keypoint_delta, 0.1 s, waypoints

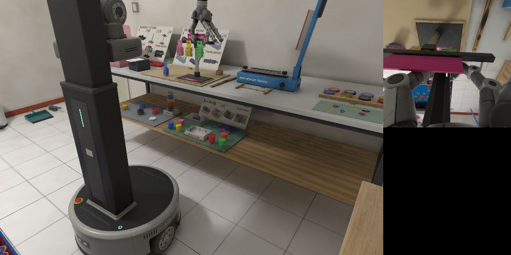R 43 189 1552, -7 100 -6, 76 2 -64, 44, tips 0 -35 176, 30 127 155, 0 32 179, -30 126 155. Base. Camera 1211, -1 43 90, 100 2 0

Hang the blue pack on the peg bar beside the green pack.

R500500500496500503503500497t500500500m500501500 B500500500
